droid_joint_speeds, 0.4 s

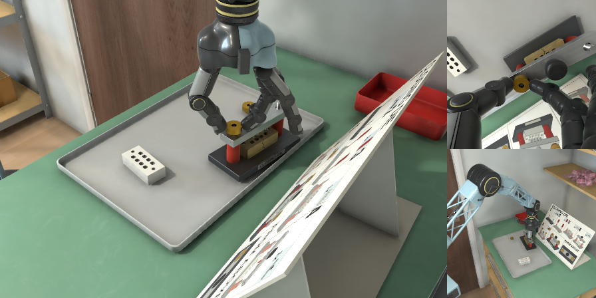R joints 14 44 12 90 -12 47 -25, 794 -75 103, 0 -1 -100, 89 46 -1, 22, tips 0 -24 176, 30 101 173, 0 22 178, -30 97 175. Torso joints 517. Camera 968 -665 538, -24 74 -63, 95 31 0

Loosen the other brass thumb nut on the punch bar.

[-0.26, -0.04, -0.38, -0.01, 0.37, 0.00, 1.26, 0.83, 0.000, -0.005, 0.001, 0.000, 0.000, 0.000, 0.000, 0.005, 0.000, 0.000, 0.000, 0.000, 0.000]
